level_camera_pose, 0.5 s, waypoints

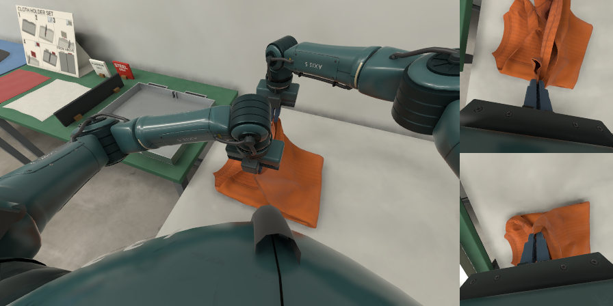R 144 399 486, 10 99 8, 93 -6 -36, 4. L 69 391 282, 18 95 25, 93 -8 -35, 3. Base. Head 10 50. Camera 1378, 0 77 64, 100 0 0
R536600372510599508593494464004 L517598321518595525593492465003 B500500500 E500500

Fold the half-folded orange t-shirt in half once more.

R542600370510599508593493464003 L521598320518595524592492461000 B498502518
